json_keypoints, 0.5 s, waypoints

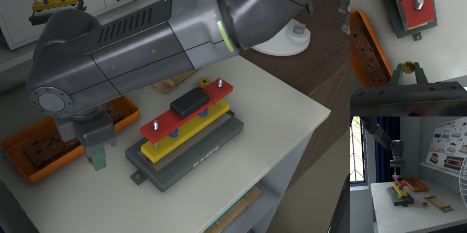R 573 224 78, 0 0 -100, -89 46 0, 27. Camera 273 478 576, 34 -59 -73, -85 -53 3
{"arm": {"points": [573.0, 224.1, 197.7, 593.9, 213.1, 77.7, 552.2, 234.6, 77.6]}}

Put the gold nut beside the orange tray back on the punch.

{"arm": {"points": [546.2, 190.1, 249.9, 554.7, 196.0, 129.9, 537.8, 184.5, 129.9]}}
